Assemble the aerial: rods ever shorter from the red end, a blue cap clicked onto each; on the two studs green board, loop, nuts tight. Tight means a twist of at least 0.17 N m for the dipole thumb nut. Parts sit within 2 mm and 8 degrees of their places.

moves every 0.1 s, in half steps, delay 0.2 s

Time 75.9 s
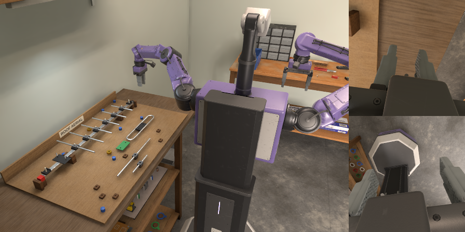C532 R644645549500600500591500459094e685600476 L447688655501600499540501592030e496619588

L500500420498478496500
L499498388498470496500
L499498364498466494500e552424470
L496498356497462492504e545430466
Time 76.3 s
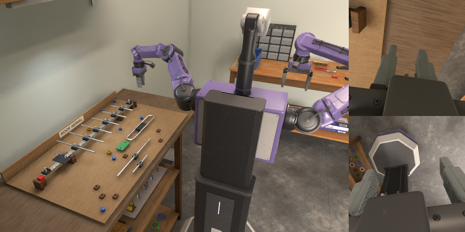C532 R644645549500600500591500459094e685600476 L446688647502600499533500594030e501611586

L496500354497462492500e537440467
L496500354497460492500e527444466
L498500354499462492500e519450464
L498498354499462492500e513456465
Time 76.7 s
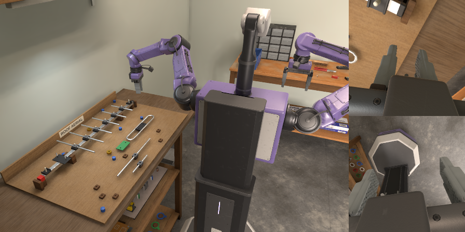C532 R644645549500600500591500459094e685600476 L446688623507600499512500599030e508599580

L498500354499462492500e505460465
L496500356499460492500e499466468
L496500356499460492500e494468470
L496500356499460492500e488472473
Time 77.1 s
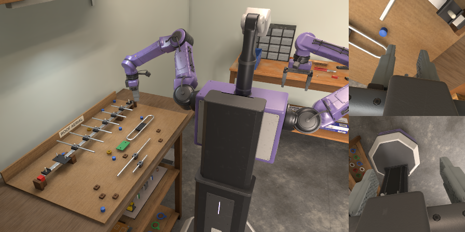C532 R644645548500600500591500459094e685600476 L445688598511599502490499599034e509592574

L496500356499462492500e480476474
L496500356501462492500e472480474
L496500356501462492500e466484475
L494500356502462494500e458488475
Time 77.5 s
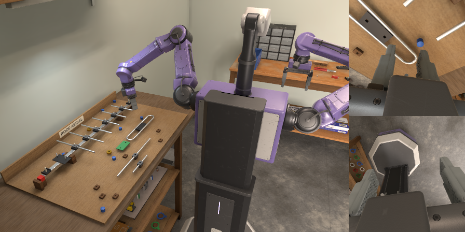C532 R644645549500600500591500459094e685600476 L445688574515599505467500595034e507587569

L496500356502462494500e450490476
L498500356504462494500e442494475
L503500357504460494500
L509500357504460494500
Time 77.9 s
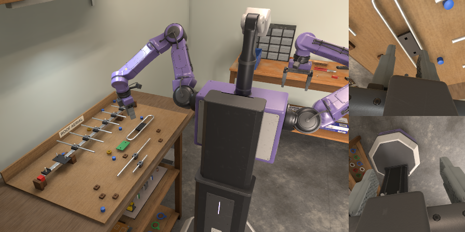C532 R644645549500600500591500459094e685600476 L444688550517598511447499585034e499585565

L517500358504460494500e431506469
L525500358504462494500e422524484
L535500361504462494500e410548503
L543502364502462496500e396570508
